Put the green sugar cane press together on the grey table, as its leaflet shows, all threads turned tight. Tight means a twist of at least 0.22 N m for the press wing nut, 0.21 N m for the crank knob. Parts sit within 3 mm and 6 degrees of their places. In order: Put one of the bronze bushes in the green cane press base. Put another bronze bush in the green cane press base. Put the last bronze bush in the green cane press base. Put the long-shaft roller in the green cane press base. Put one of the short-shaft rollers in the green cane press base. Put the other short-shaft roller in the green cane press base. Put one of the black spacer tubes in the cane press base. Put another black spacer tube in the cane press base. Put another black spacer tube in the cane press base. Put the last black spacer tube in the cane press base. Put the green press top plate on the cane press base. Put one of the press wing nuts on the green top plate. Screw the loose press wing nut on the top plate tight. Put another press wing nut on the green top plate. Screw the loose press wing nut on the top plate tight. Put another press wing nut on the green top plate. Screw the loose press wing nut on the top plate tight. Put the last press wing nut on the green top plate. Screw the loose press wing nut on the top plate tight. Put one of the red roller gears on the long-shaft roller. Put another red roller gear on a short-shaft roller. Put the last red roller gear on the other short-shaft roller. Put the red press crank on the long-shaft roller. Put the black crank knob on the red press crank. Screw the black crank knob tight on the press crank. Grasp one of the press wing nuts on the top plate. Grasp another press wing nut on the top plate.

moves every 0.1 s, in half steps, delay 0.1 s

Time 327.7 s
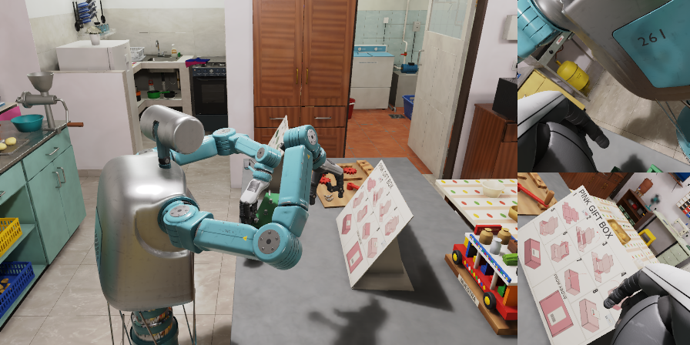C524 R547638513500600500591500541055t515499625i515594625m506544574e509638451 L492679554500600500549500587018t517474624i515426625m506456574e467638631

L530502473t499507501
L515502463t496506501
L497500459t495503500
L478500465t494499500
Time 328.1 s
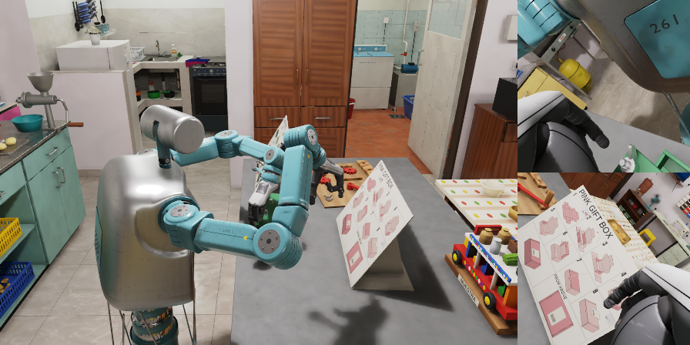C524 R547638513500600500591500541055t515499625i515594625m506544574e509638451 L498680550499600501549500587028t520484625i515426625m506456574e470638624

L473494476500492500500t496497499i500504500
L483480492500472500500t498497499i500510500e489474526
L493472504500448500500t501493499i500502500e476458548
L498472515500422500500t504488499i501503499m500500498e462440564
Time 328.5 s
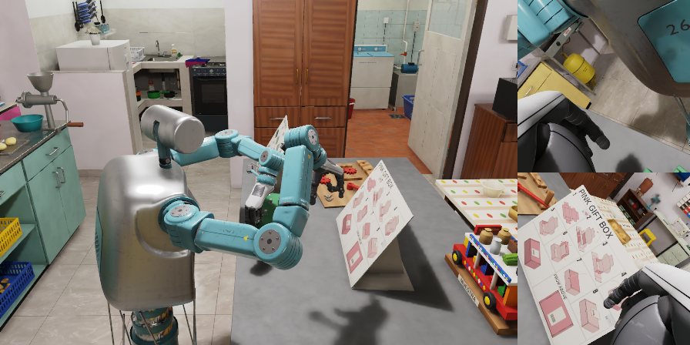C524 R547638513499600500591501541055t515499625i515594625m506544574e509638451 L495678545500600501541499591033t511491625i515429625m506456574e469635625

L502480522499404498500t503488499i501504498m500500497e450420566
L503492526499398498500t503490500i501506499m500500497e440402546
L504498524498402501500t500502501i499497501m499500500e437390513
L505500519498406501500t500499501i499500502m500500503
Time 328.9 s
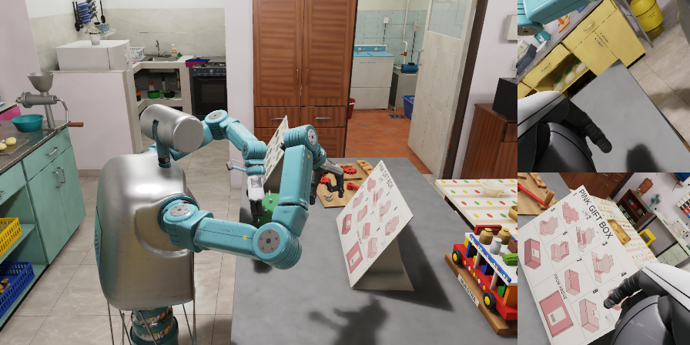C524 R547638513499600500591500541055t515499625i515594625m506544574e508637451 L495674549500600502477498597017t515478624i516435624m507456571e459619636

L503498518500410500500t500497501i499501501m500500503
L503500518500412500500i500504500
L505500519500412500500t500494500e446418415
L505500517499428498500t500496499i500504499e472460445
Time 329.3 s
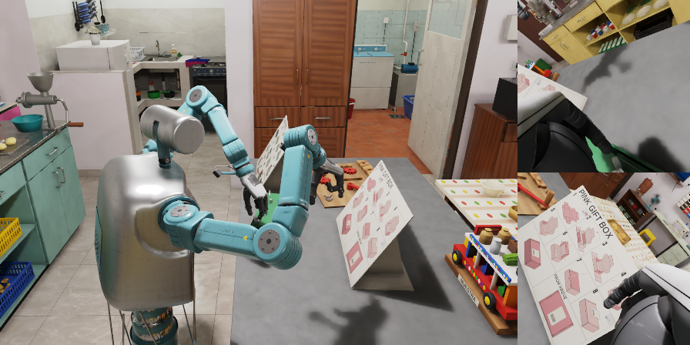C524 R547638513500600500591500541055t515499625i515594625m506544574e509638451 L496674554499600501421499561015t515475625i515435626m506456574e445594625

L502498508498462499500t500493498i501507498m500500499
Lt500499500i500501500m499500500
Lt500496499i500503499m500500499
L502500499t500494499i500505499m500500497
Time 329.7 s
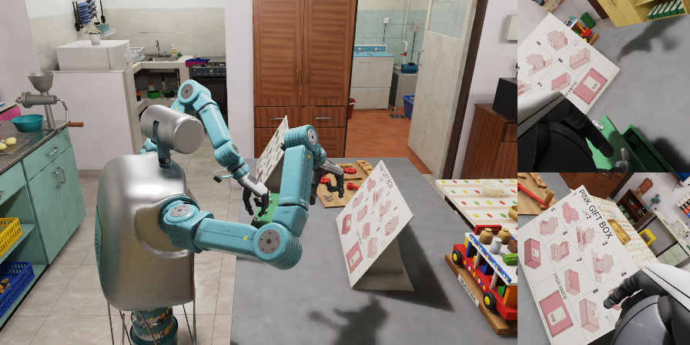C524 R547638513499600500591500541055t515499625i515594625m506544574e509637451 L496674556500600500406499533006t515469624i516440624m506456574e442589619

L502502499t500500501i500497501m500500501
L500508500500502500500i499495501e510510506
L499512498m500500502e515514510
L500514500500502500500t500502500e517516510
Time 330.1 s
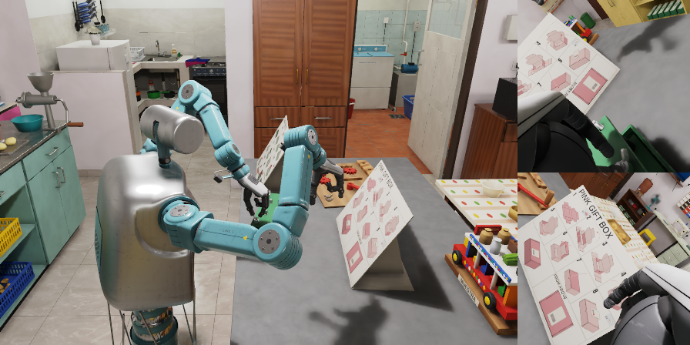C524 R547638513500600500591500541055t515499625i515594625m506544574e508637451 L496675556500600500406499533006t515468624i516438625m506457574e442590619

L500514500e515516510
L500512500500504500500e516518512
L500508500500512500500e517524524
L500504500500530500500e517532541
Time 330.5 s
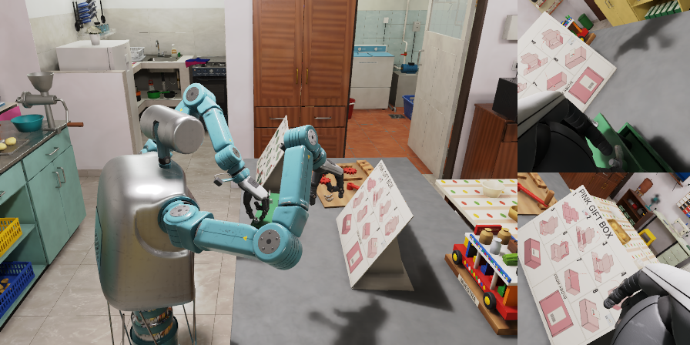C524 R547638513499600500591500541055t515499625i515594625m506544574e508638451 L496678556500600500406500535009t515470624i515436625m506456574e446593622

L500502500500546500500
L500500500500552500500
L500500500500552500500
L500500500500550500500
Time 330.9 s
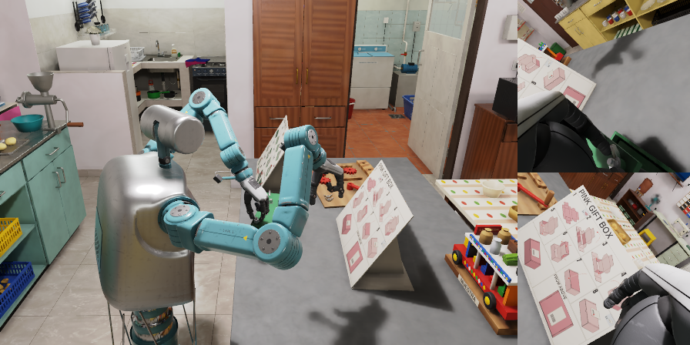C524 R547638513500600500591500541055t515499625i515594625m506544574e509638451 L496678556500600501421499561009t516471624i515436625m506456574e449601631

L500500500499552502500i500501500
L500500500501552502500t497499500
L499502498500552500500
L499502498500552500500
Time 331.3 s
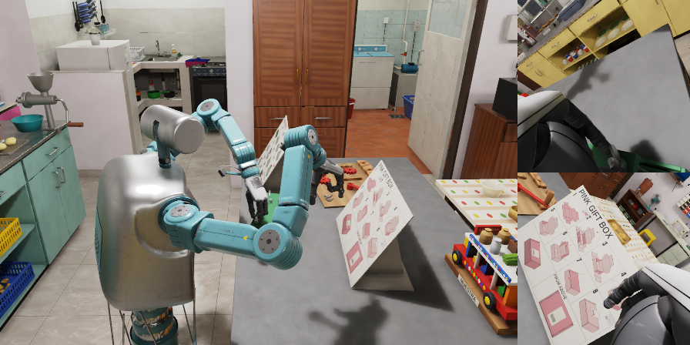C524 R547638513500600500591500541055t515499625i515594625m506544574e509638451 L496678556499600501448499586010t518471625i515435626m506456574e454614640

L500500500500554500500t495499499i500502500e524556504
L500502500500554500500t495498499
L499502498500552500500t494498499
L499502498500552500500t493498499
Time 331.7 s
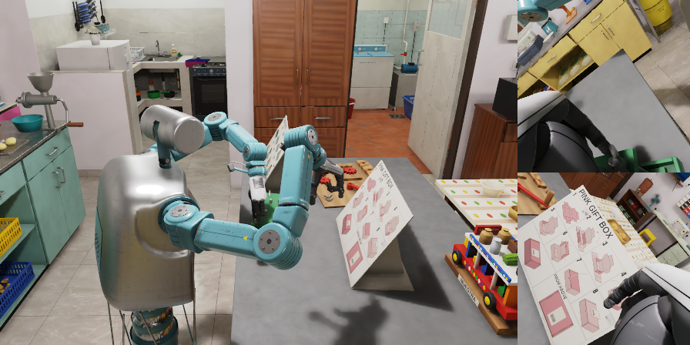C524 R547638513500600500591500541055t515499625i515594625m506544574e509638451 L496678556499600501484499599011t518471625i515435626m506456574e460627641

L498502501500554500500i501503499
L498502501500554500500t492498499e521524469
L499500498500548500500t491498499i501504499
L498500499500534500500t490498499
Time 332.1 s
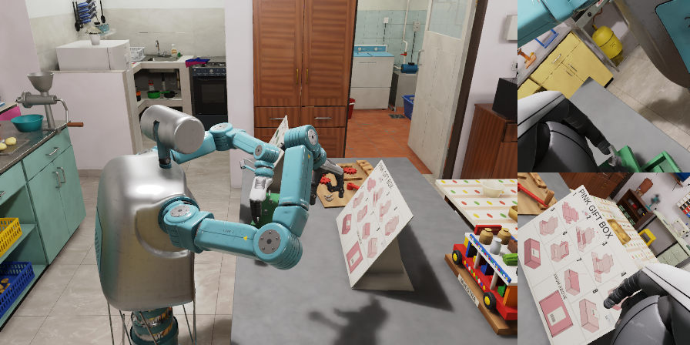C524 R547638513499600500591500541055t515499625i515594625m506544574e509637451 L497678556499600500522500598010t519471624i515434626m506456574e465635636

L498502501500522500500t488497499i501505499
L498500501502520499500
L500500500500500500500t486497499
Lt486497498i501506498
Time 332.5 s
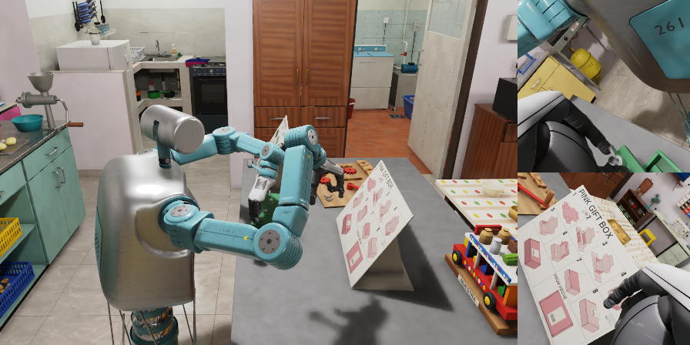C524 R547638513499600500591500541055t515499625i515594625m506544574e509637451 L497678556499600500540500592010t520471625i515434626m506456574e467637632

Lt485496498
hold
Lt485497498i501507499
L500500500t484498498i501506499
R507502509500504500500 L500500500500486500500t484502497i501502499
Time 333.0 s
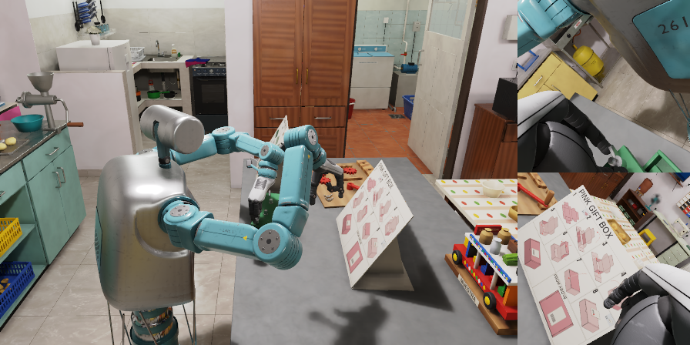C524 R547638513500600500591500541055t515499625i515594625m506544574e508637451 L496678556499600500536501593010t518471625i515435625m506456574e466637633

R518506520500510500500 L500500500500460500500t484502497
R532512539500518500500 L502488501500460500500t484502497i501500499e482472526
R544516554500526500500 L502468501499480498500t487502498
R555522566500532500500e530482564 L502454514499490498500t491501498i501500499
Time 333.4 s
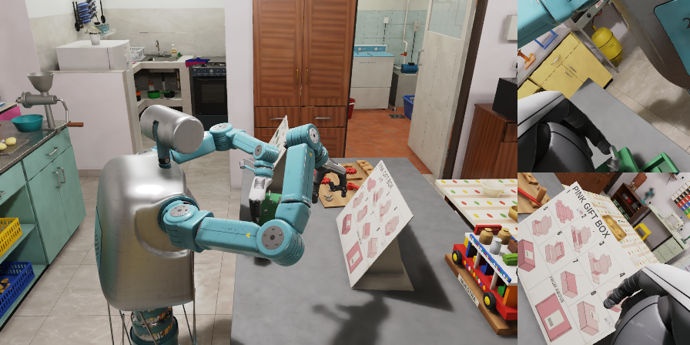C524 R551639518499600500594501534055t515499625i515594625m506544574e511637456 L496678556499600500515500599014t511474623i515434625m506456574e464634638

R565524578499536498500i500499500e529478575 L496450538500490500500t506501501i500497500
R568524583499538498500t500505500i500494500e529478590 L491456565498482501500t512501502i499497501
R569526585499540498500t500511500i500488500 L489468586498472501500t512500502i499497501
R560522575499536498500i500488500 L487476597500464500500
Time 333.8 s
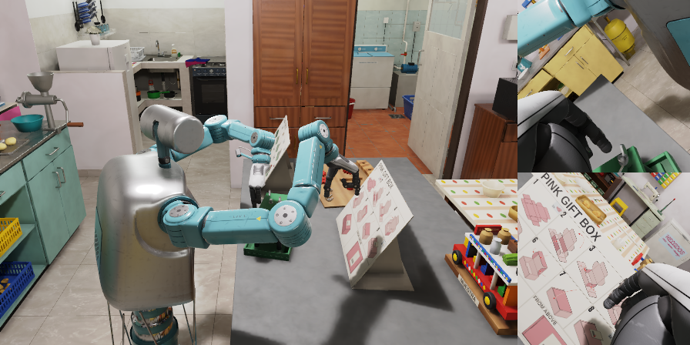C524 R564644533499600500600501509053t515500625i515593625m506544574e518633473 L495668563500600499505501600015t508475623i516433625m506456574e458628644

R548518561499530498500t500510500i500488500 L485476597502462501500e425482573
R537512544501522498500t500510500i500488500 L487476595502456501500e418478564
R524508529501514498500t500509500i500488500 L487478595500446500500e409484562
R514506515t500509500i500488500 L487478597500442500500e405486555
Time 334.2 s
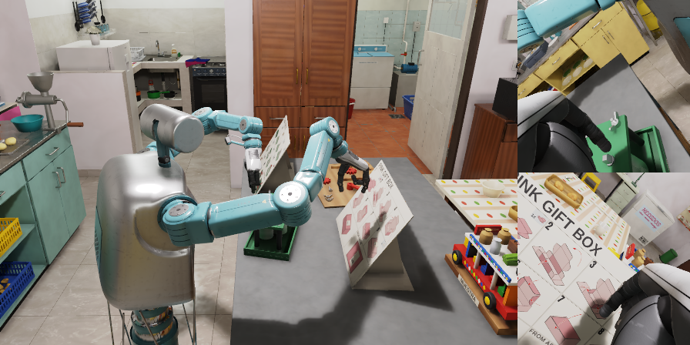C524 R575648547499600500599501486033t515512625i515577626m506544574e520631491 L492662584500600500476500597016t515475624i515432625m506456574e442624660

Rt500509500i500489500 L487474597500440500500e406486544
Rt500510500i500494500 L485476595502440499500e410490535
Rt500511500i500495500 L487478597502440501500e416494527
Rt500503499i500495499 L490478598501440502500e423498521
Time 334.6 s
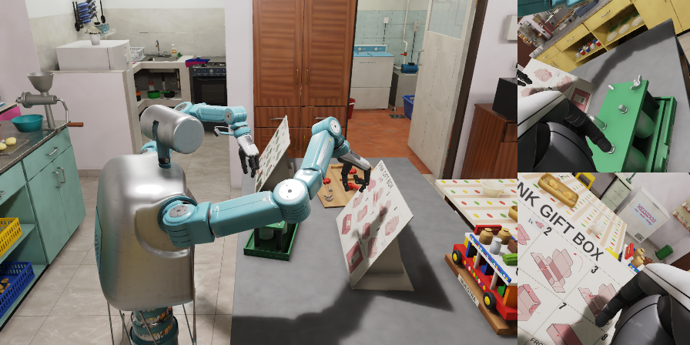C524 R576648549500600500599500483016t515523625i515564626m506544574e521631494 L489657605500600499436501577016t515475624i515432625m506456574e421622671

Rt501506498i501491498m500500497 L487476597500440500500e428500516
Rt500501500i500499500m500500501 L485476595502440499500
Rt500504499i500498499m501500500 L487478597502440501500
Rt500499501i499504501m500500502 L489478596502440501500
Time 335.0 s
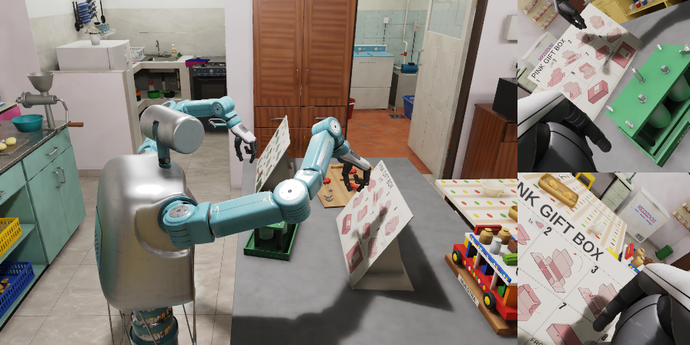C524 R576648549500600500599500483006t515530624i516558624m506544573e521631494 L486652627500600499409501541016t515475624i515432625m506456574e405622674

Rt500501500 L487476597502440499500
L487476595500440500500
L489478594500442500500e475496499
Ri500501500 L490480584502448501500
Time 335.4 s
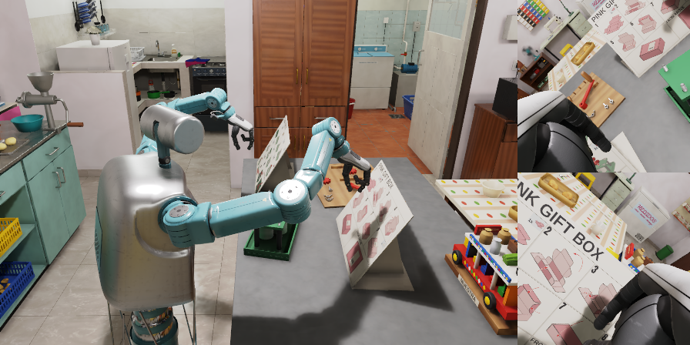C524 R576649549500600500599500483007t515531624i515561625m506544575e521631494 L484648648500600499400500497016t515475624i515432625m506456574e397624675

L492484569502458501500
L495488549502470499500
L496492532502480499500
L497496518501488502500
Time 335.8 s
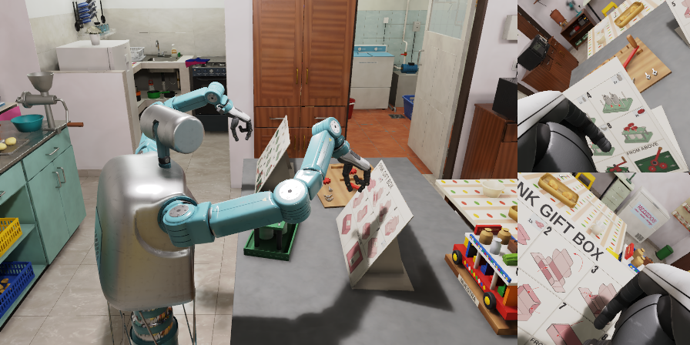C524 R577649549500600500599500483007t515531624i516562625m506544575e521631494 L482644663500600500406500465016t515475624i515432625m506456574e394623675

hold
hold
hold
hold
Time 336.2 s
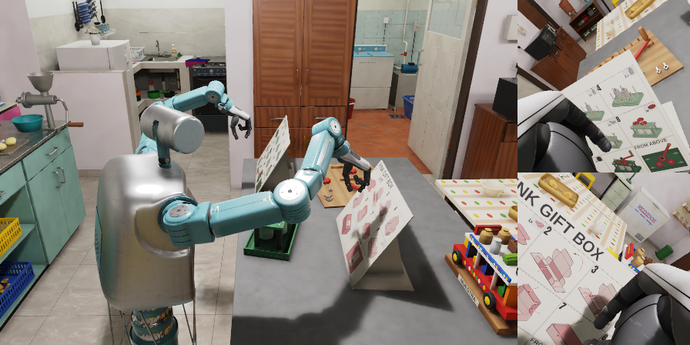C524 R577649549500600500599500483007t515531624i516562625m506544575e521631494 L481643665500600500408500460016t515475624i515432625m506456574e394623675

hold
L501500498
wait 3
B501500501
B504503509
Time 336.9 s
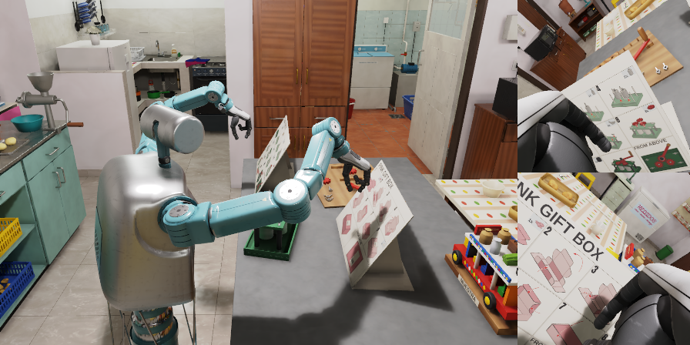C524 R577649549500600500599500483007t515531624i516562625m506544575e521631494 L481643665500600500408500460016t515475624i515432625m506456574e395623675

B509508523
R500500506 B514513538
B519517551
B523521561
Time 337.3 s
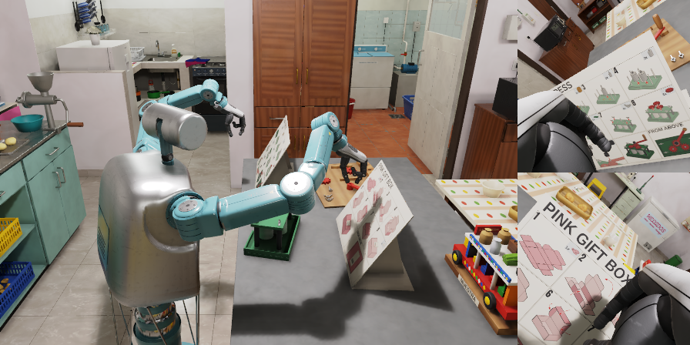C524 R578649570500600500600500492007t515531624i516562625m506544575e525631507 L473643677499600500412500452016t515475624i515432625m506456574e388623679

R500500500 B525523566
B525524568
B525523567
B523521563
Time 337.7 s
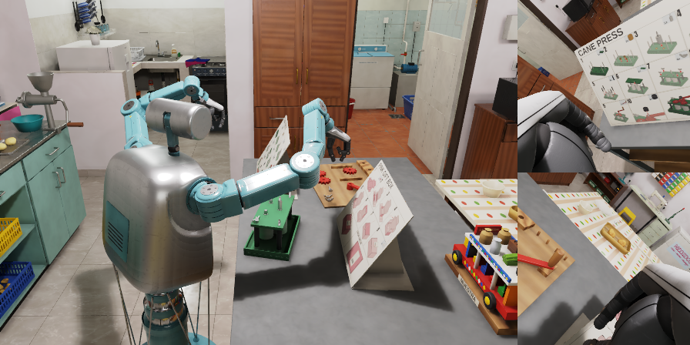C524 R573649620500600500599500513007t515531624i516562625m506544575e534631546 L448644703500600500424500435016t515475624i515432625m506456574e365623687

B520518554
L499500498502500499500 B516515542
B511510529
L501498498 B505504514
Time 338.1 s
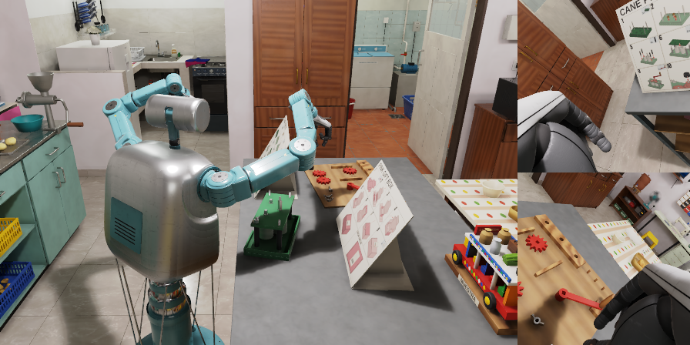C524 R563649656500600500596500528007t515531624i516562625m506544575e536631580 L426644719500600500435500424016t515475624i515432625m506456574e345623690

hold
hold
hold
hold
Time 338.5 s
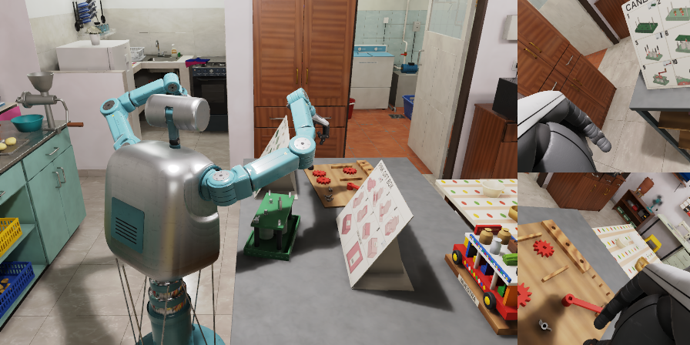C524 R562649658500600500596500529007t515531624i516562625m506544575e536631585 L425643720500600501436500424016t515475624i515432625m506456574e342623690

hold
hold
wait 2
R507514502
R514532505
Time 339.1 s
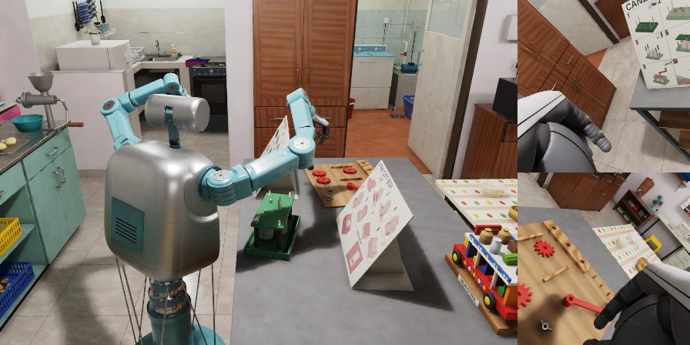C524 R562649658500600500596500529007t515531624i516562625m506544575e536631585 L425643720500600501436500423016t515475624i515432625m506456574e342623690

R521550507
R526564511
R533578514500502500500
R537590515
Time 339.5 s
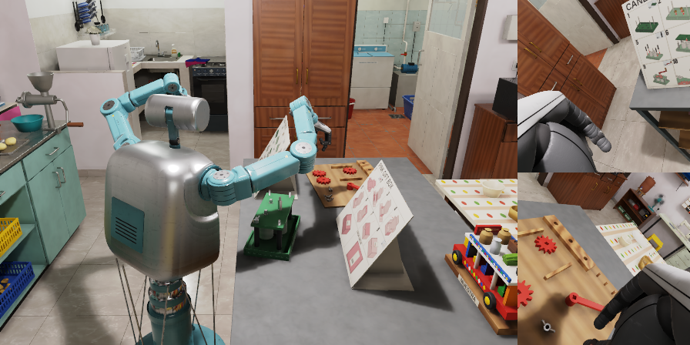C524 R566658660500600500596500529007t515531624i516562625m506544575e537636584 L425643720500600501436500424016t515475624i515432625m506456574e342623690

R539594514
R537594515e501538504
R537590515
R535586513502502499500
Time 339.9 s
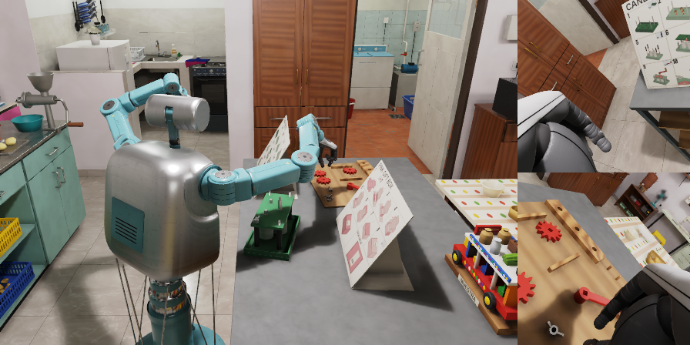C524 R574678663499600499596501528007t515531624i516562625m506544575e538645586 L425643720500600501436500423016t515475624i515432625m506456574e342623690

R530574512
R524560510
R516540506
R509526504
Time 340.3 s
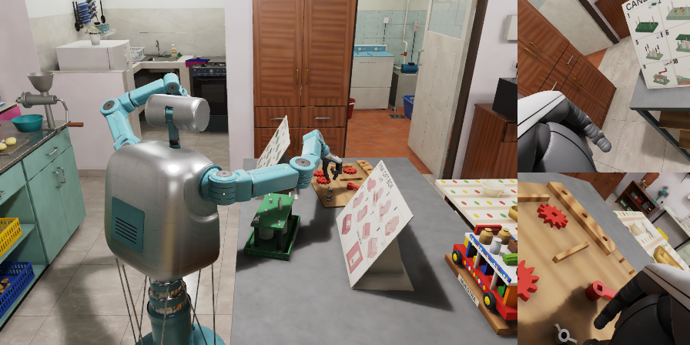C524 R580695666499600500596501527007t515531624i516562625m506544575e536653589 L425643720500600501436500423016t515475624i515432625m506456574e342623690

R507512502
R502504501
hold
hold
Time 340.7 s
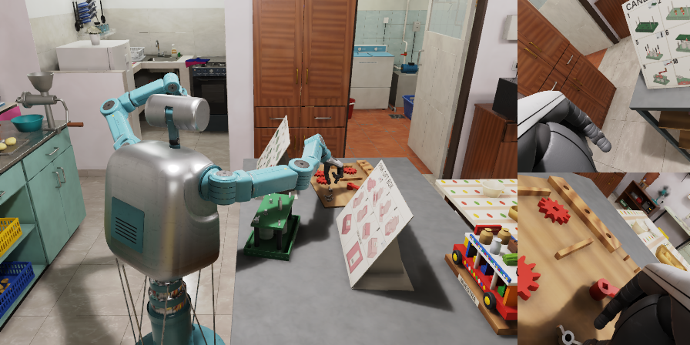C524 R582698667500600500596500527007t515531624i516562625m506544575e535654590 L425643720500600501436500423016t515475624i515432625m506456574e342623690

R499516498
R499532496
R501538498
R502534499
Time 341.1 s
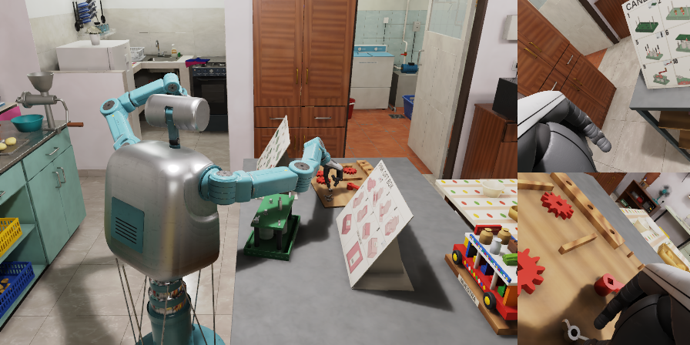C524 R582703666500600500596500527007t515531624i516562625m506544575e535656589 L425643720500600501436500424016t515475624i515432625m506456574e342623690

R500526500
R500516500
R500508500
R498504501
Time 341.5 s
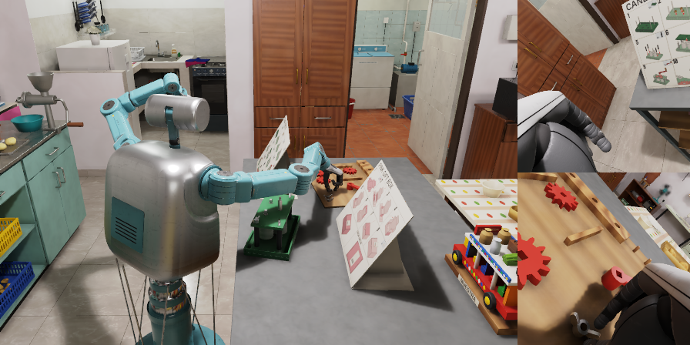C524 R582707666500600500596500527007t515531624i516562625m506544575e535659589 L425643720500600501436500423016t515475624i515432625m506456574e342623690

hold
Rt500504500i500495500
hold
hold
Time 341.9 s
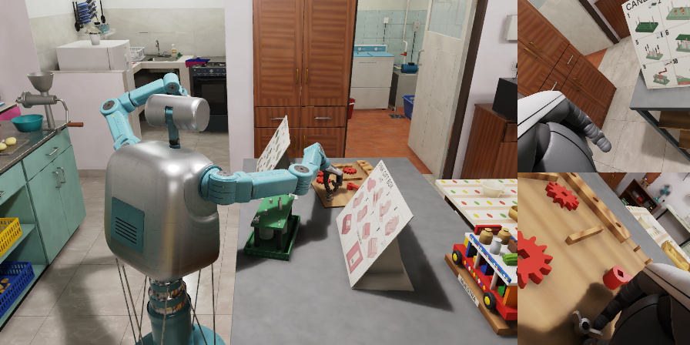C524 R582708666500600500596500527004t515533624i516560626m506544575e535659589 L425643720500600501436500423016t515475624i515432625m506456574e342623690

Rt500504500i501495500
Ri501495500
Rt500503500i501495500
Rt500504500i501495499
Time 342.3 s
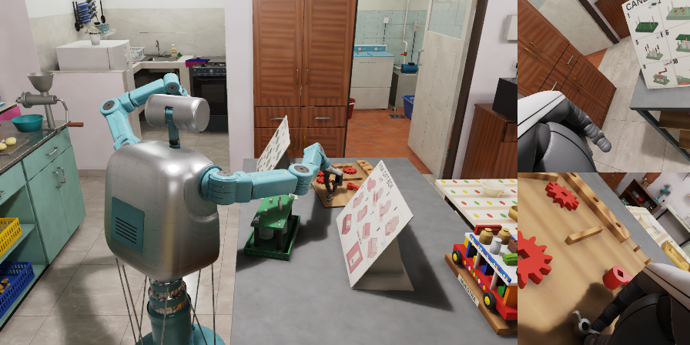C524 R582708666500600500596500527000t515537624i516554626m506544575e535659589 L425643720500600501436500423016t515475624i515432625m506456574e342623690

Rt500501500i500498499
Rt500505498i500494498m500500498
Rt501509497i501491497m500500497
R500498500t501510496i502490496m500500497
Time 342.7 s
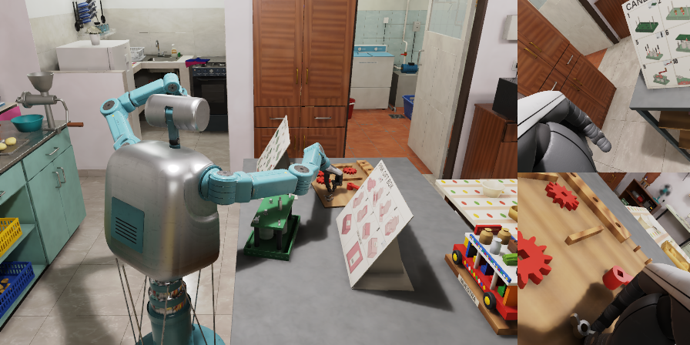C524 R582708666500600500596500527000t515537624i516553626m506544574e535659589 L425643720500600501436500423016t515475624i515432625m506456574e342623690

R500494500t501510497i502489496m500500497
R500486500i502490496m500500497
R500476500m500500497
R500470500m500500497
